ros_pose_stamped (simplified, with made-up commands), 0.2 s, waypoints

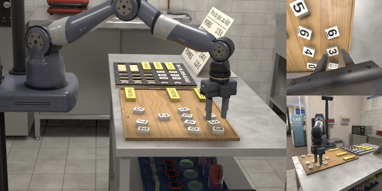R 646 -288 48, 1 0 -100, 96 29 1, 46. Base. Camera 267 -1739 594, 9 95 -31, 100 -8 4
pose: {position: {x: 0.6465, y: -0.2877, z: 0.0475}, orientation: {x: 0.597, y: 0.802, z: 0.003, w: 0.003}}
gripper: {position: 0.0459}
base: {forward: 0.0000, left: 0.0000, turn_left: 0.000}

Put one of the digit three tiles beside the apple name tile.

pose: {position: {x: 0.6416, y: -0.2869, z: 0.0387}, orientation: {x: 0.600, y: 0.800, z: 0.003, w: 0.002}}
base: {forward: 0.0001, left: 0.0000, turn_left: 0.000}
